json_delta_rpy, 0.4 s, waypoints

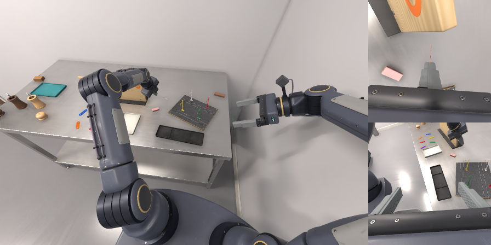R 448 -44 309, -5 86 -51, 99 -1 -11, 110. L 669 440 83, 45 2 -89, 88 -21 44, 0. Camera 44 26 716, 58 20 -79, 33 -94 0

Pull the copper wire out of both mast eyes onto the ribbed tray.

{"right": {"position": {"x": -0.1, "y": 0.2, "z": 0.1}, "rotation": {"roll": 0.0, "pitch": -0.1, "yaw": 0.0}}, "left": {"position": {"x": -63.0, "y": -14.5, "z": 9.1}, "rotation": {"roll": 0.2, "pitch": 1.4, "yaw": 4.8}}}
